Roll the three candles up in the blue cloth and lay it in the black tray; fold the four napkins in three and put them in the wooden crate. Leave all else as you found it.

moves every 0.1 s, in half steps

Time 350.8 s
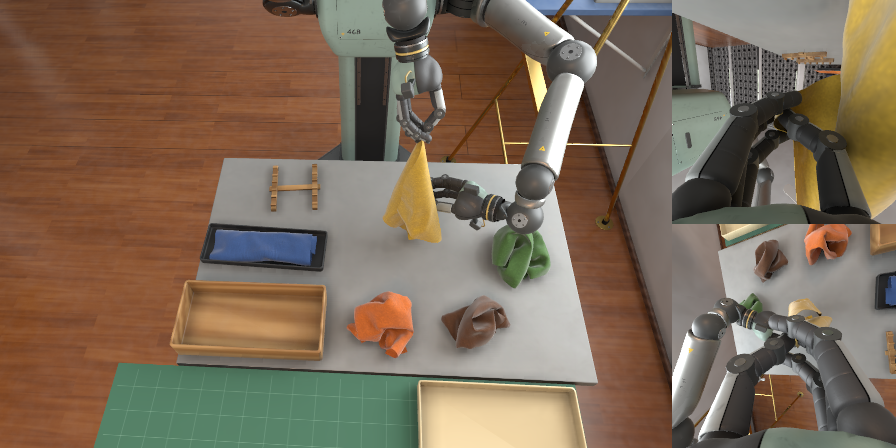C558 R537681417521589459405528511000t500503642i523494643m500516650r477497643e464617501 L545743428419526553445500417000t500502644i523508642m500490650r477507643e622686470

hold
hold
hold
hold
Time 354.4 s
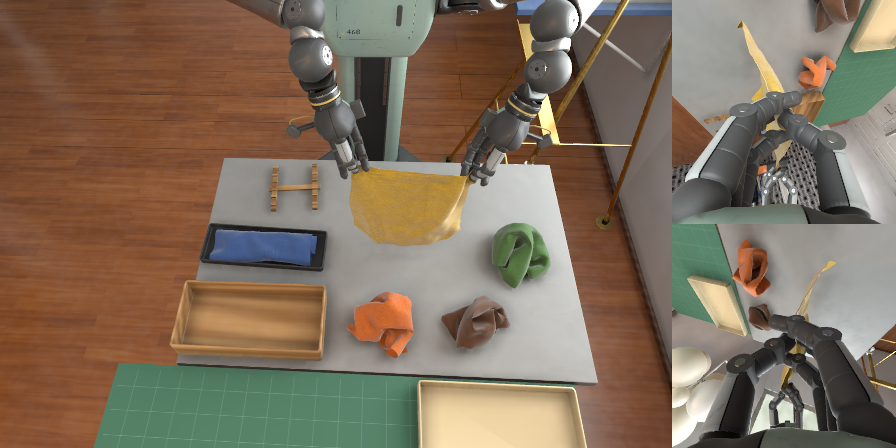C558 R501696408532589466500535594000t500504642i523494643m500516650r477497643e429636490 L561700406460588473494468406000t500501643i523508642m500489650r477507643e631644491

R492510498504514492500 L500476494493492490500
R496504500502508496500 L500488498496496494500
hold
L500498502
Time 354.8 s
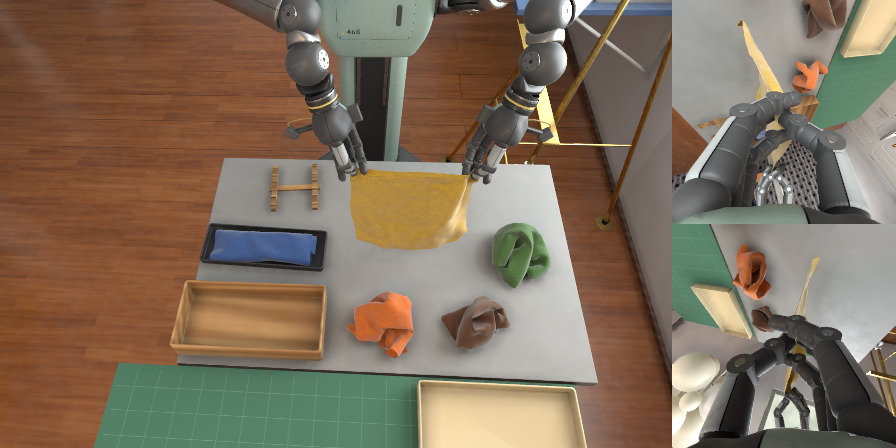C558 R501697408533588466506534594000t500504642i523494643m500516650r477497643e427637490 L562698405464588470495466406000t500501643i523508642m500489650r477507643e629641491

hold
R498498502
hold
hold
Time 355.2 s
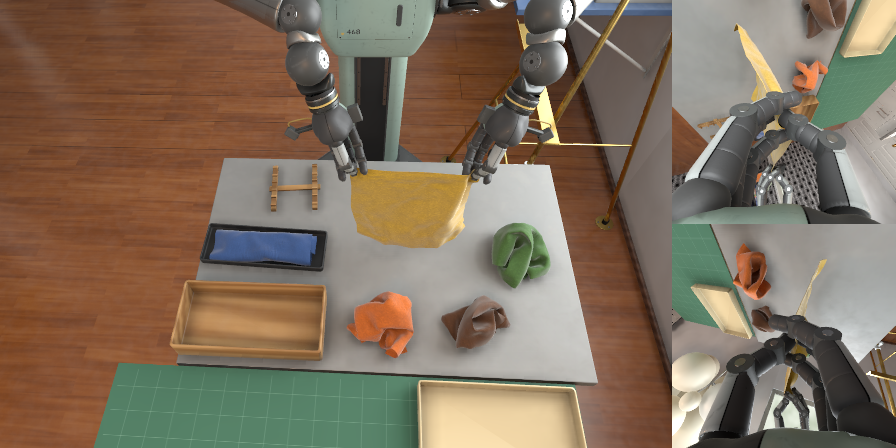C558 R501697408533588466506534594000t500504642i523494643m500516650r477497643e427637490 L562698405464588470495466406000t500501643i523508642m500489650r477507643e629641491

hold
hold
hold
hold
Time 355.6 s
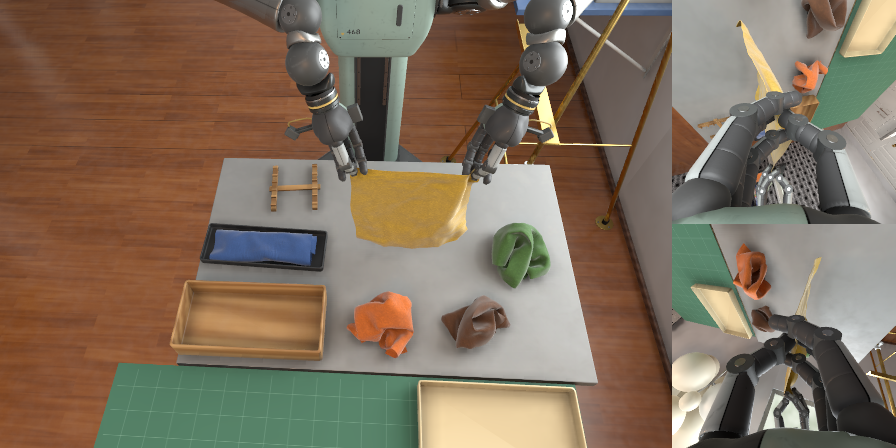C558 R501697408533588466506534594000t500504642i523494643m500516650r477497643e427637490 L562698405464588470495466406000t500501643i523508642m500489650r477507643e629641491

hold
hold
hold
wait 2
R498498504 L498498504
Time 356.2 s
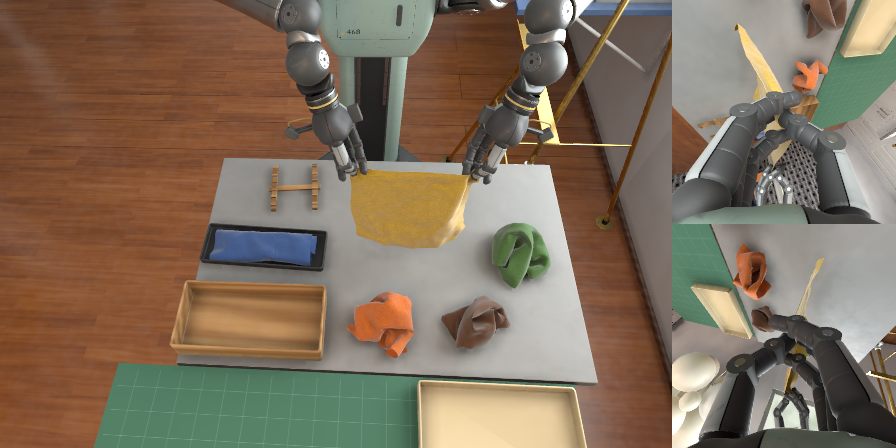C558 R501697408533588466506534594000t500504642i523494643m500516650r477497643e427637490 L562698405464588470495466406000t500501643i523508642m500489650r477507643e629641491

R499498512 L499500512
R501498520500500502500 L501504522500498498500
R502498532502500502500 L502506534
R502498542502500502500 L502508542502500498500
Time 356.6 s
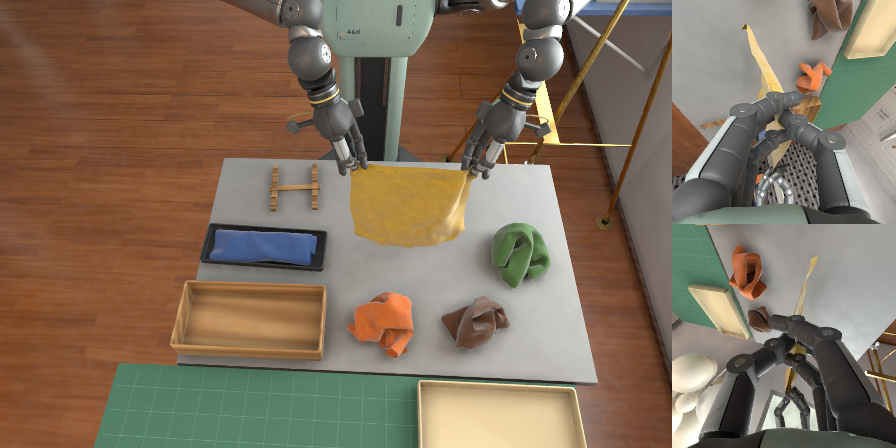C558 R501697412532589467505533594000t500504642i523494643m500516650r477497643e426637491 L562699410465589470495466406000t500501643i523508642m500489650r477507643e631642493

R503498548502502504500 L505510550502500496500
R503498550502502504500 L503512554502500496500
R503498552502500504500 L503512554504498496500
R503498554504500504500 L503512554
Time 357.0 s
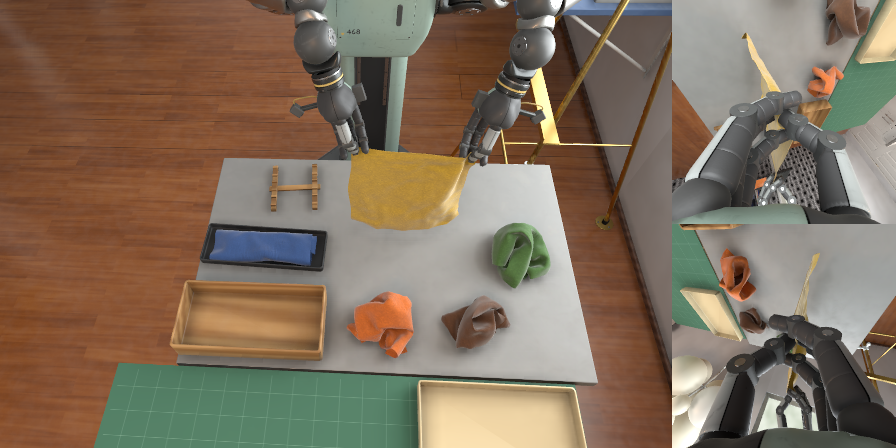C558 R502697423529590468505532595000t500504642i523494643m500516650r477497643e423635494 L563702422468590471495468405000t500501643i523508642m500489650r477507643e636644497

R503502554504500504500 L503512556504500496500
R503504554504502504500e495490512 L503512556504500496500e515500519
R503508554506502504500e495490512 L501512556506500496500
R501510556506500504500 L501512556508498498500
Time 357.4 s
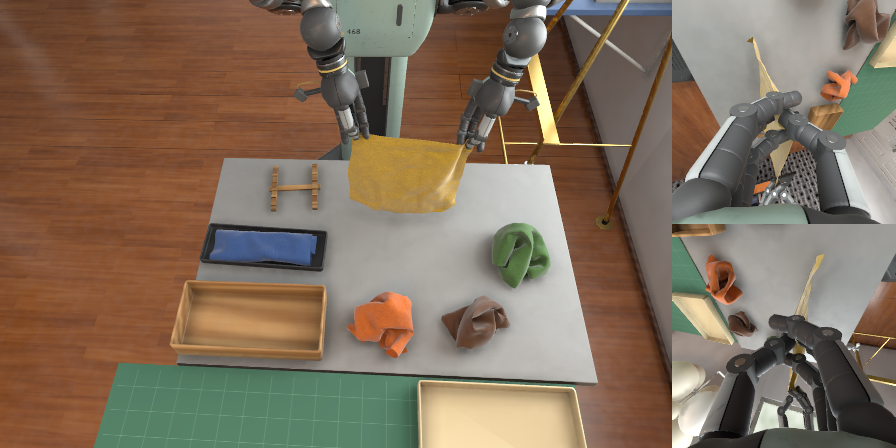C558 R503699435526592471505529596000t500504642i523494643m500516650r477497643e422633497 L564705434471592474494471404000t500501643i523508642m500489650r477507643e640644502

R501512556508500502500 L501514554508498498500
R501514550508502502500 L501514550506500496500
R500520530508500502500 L500520530508500496500
R500528506508500502500 L498526506508500498500
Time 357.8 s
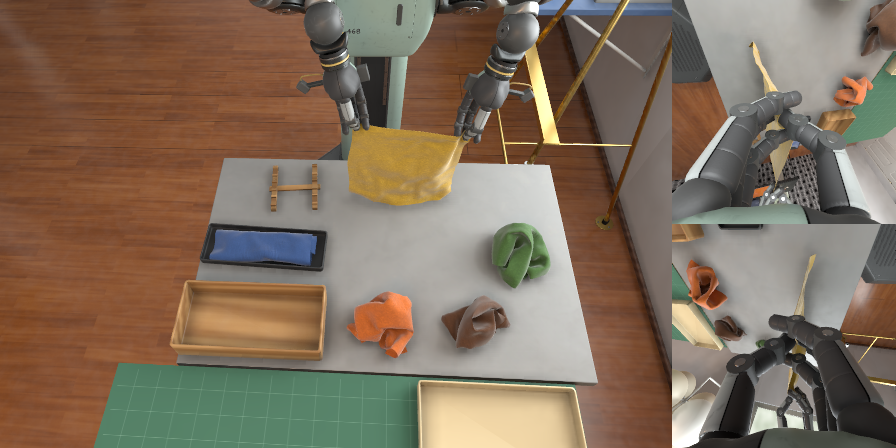C558 R503702443525594475505524597000t500504642i523494643m500516650r477497643e420634497 L565709442473594478495475403000t500501643i523508642m500489650r477507643e643646504

R499534480508500502500 L497534482508500498500
R498536466508500502500 L496536466508500498500
R496536460506500502500 L498536458506500498500e472496466
R496534458504500504500 L498534458504500496500
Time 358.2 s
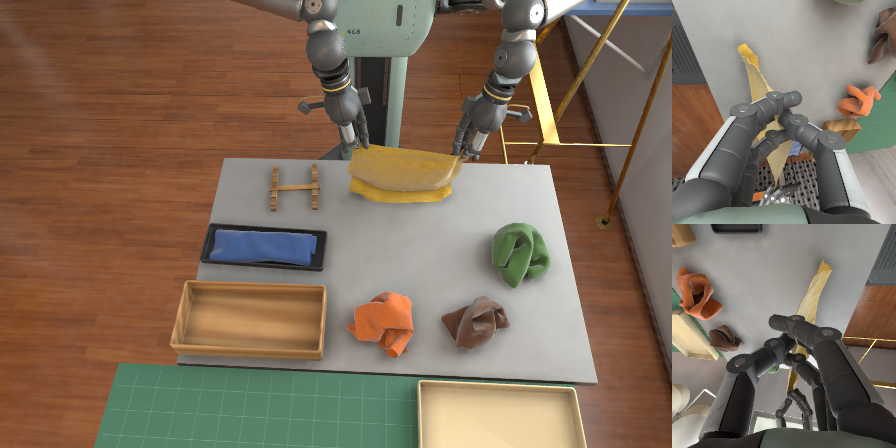C558 R503711435523595481505518598000t500504642i523494643m500516650r477497643e423637492 L564718434475595484494482402000t500501643i523508642m500488650r477507643e638646498

R496532460504500504500 L498532460504498496500
R498532460504502502500 L498532460504498496500
R498532458504502502500 L498532458
R498534458504500504500 L496532458502500496500
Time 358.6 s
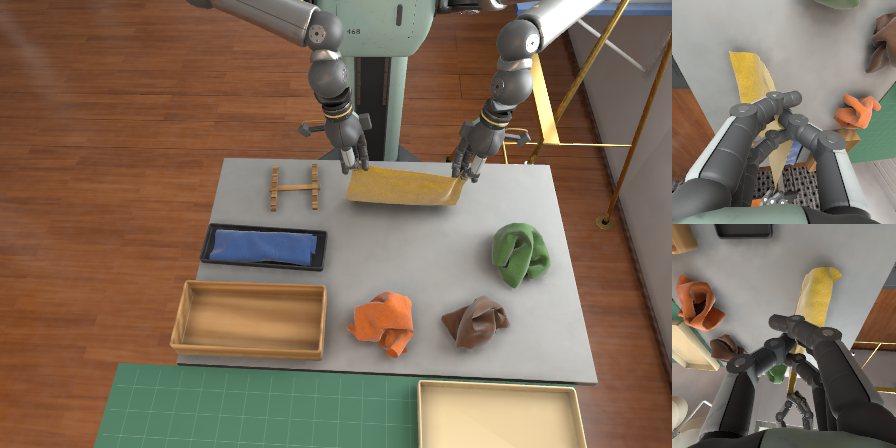C558 R503718426521597485505514599000t500504642i523494643m500516650r477497643e429640486 L564725425477596486494485401000t500501643i523508642m500488650r477507643e632647490

R498534460e531512478 L498532460
R496534462500500502500 L498534460502500498500
R496534462 L498534462
R498534460 L496534462500498498500
